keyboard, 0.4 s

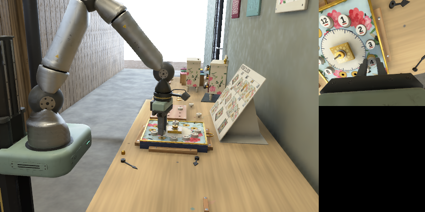R 20 391 1026, 0 100 0, -31 0 -95, 25. Base. Camera 453, 1 28 96, 100 -3 0

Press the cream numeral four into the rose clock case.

> d1 f8 w2 x25
